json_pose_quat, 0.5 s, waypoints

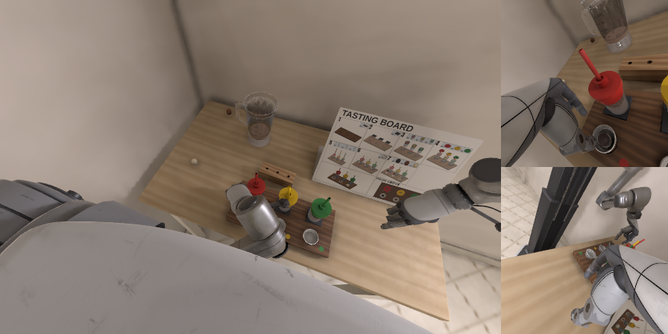R 425 -331 133, 0 0 -100, -50 87 0, 40, tips 12 12 134, 16 90 136, 7 47 80, -11 44 71. L 335 131 89, 0 0 -100, -64 -77 0, 26, tips 14 -20 134, 16 -78 136, 7 -47 73, -11 -46 65. Base. Head 21 58. Camera 117 21 727, 49 19 -85, 35 -94 0
{"right": {"position": [0.425, -0.331, 0.133], "rotation": [0.001, 0.257, -0.966, -0.001], "gripper": 0.040, "thumb": [0.012, 0.012, 0.134], "index": [0.016, 0.090, 0.136], "middle": [0.007, 0.047, 0.080], "ring": [-0.011, 0.044, 0.071]}, "left": {"position": [0.335, 0.131, 0.089], "rotation": [0.000, -0.940, 0.341, -0.002], "gripper": 0.026, "thumb": [0.014, -0.020, 0.134], "index": [0.016, -0.078, 0.136], "middle": [0.007, -0.047, 0.073], "ring": [-0.011, -0.046, 0.065]}, "base": [0.000, 0.000, 0.000], "head": [0.361, 1.017]}

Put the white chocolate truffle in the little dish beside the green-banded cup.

{"right": {"position": [0.425, -0.330, 0.133], "rotation": [0.001, 0.257, -0.966, 0.000], "middle": [0.007, 0.047, 0.079]}, "left": {"position": [0.415, 0.303, 0.086], "rotation": [0.002, -0.927, 0.376, 0.001], "gripper": 0.025, "thumb": [0.014, -0.021, 0.134], "index": [0.016, -0.080, 0.136], "middle": [0.007, -0.047, 0.080], "ring": [-0.011, -0.043, 0.071]}, "head": [0.359, 1.015]}
